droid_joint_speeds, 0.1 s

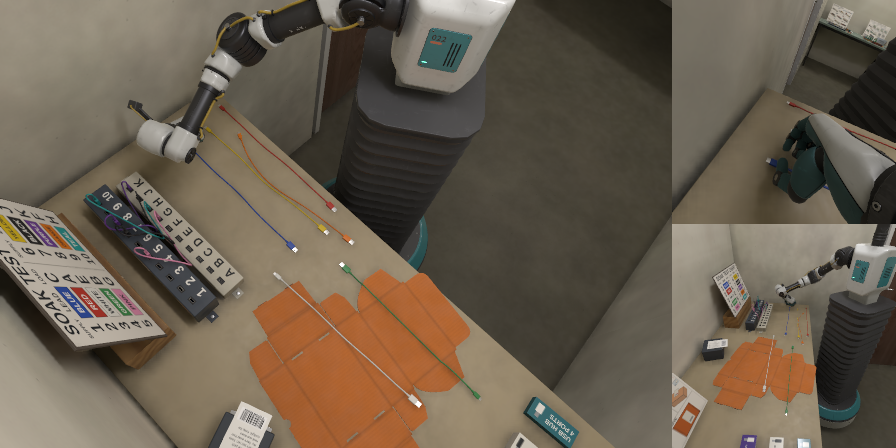R joints -11 54 69 56 -108 -156, 105 -625 845, -19 -26 -95, -82 58 0, 3, tips 18 34 106, 18 61 108, 7 43 74, -10 40 66, -22 39 60. Torso joints 458. Base. Camera 834 -199 2041, -41 4 -91, -15 98 11

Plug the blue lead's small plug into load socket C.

[0.02, -0.02, -0.01, -0.02, 0.00, -0.01, 0.96, 0.000, 0.000, 0.000, 0.000, 0.000, 0.000, 0.000, 0.000, 0.000, 0.000, 0.000, 0.000, 0.000, 0.000, 0.000, 0.000, 0.000, 0.000, 0.00]
